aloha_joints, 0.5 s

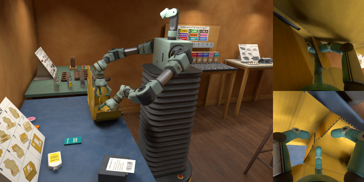R joints 74 31 -90 92 109 -100 -2, 505 -149 74, -4 0 -100, -8 100 1, 52, tips 0 -32 133, 36 19 130, -25 15 132. L joints 59 27 -97 106 41 -96 36, 547 104 26, 69 4 -72, -7 100 -1, 0, tips 0 10 132, 5 -5 132, -5 -5 132. Torso joints 424. Base. Camera 692 1284 660, -29 -89 -35, -95 30 5
[1.024, 0.479, -1.695, 1.852, 0.709, -1.674, 0.632, 0.00, 0.000, 0.010, 0.132, 0.005, -0.005, 0.132, -0.005, -0.005, 0.132, 1.291, 0.537, -1.573, 1.601, 1.898, -1.746, -0.042, 0.36, 0.000, -0.032, 0.133, 0.036, 0.019, 0.130, -0.025, 0.015, 0.132, 0.424, 0.000, 0.000, 0.000]

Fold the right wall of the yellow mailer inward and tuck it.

[1.009, 0.472, -1.702, 1.835, 0.676, -1.679, 0.649, 0.10, 0.000, -0.009, 0.116, -0.016, 0.009, 0.108, 0.016, 0.009, 0.108, 1.293, 0.786, -1.428, 1.514, 1.996, -1.717, -0.421, 0.31, 0.000, -0.030, 0.133, 0.027, 0.015, 0.133, -0.025, 0.015, 0.133, 0.424, 0.000, 0.000, 0.000]
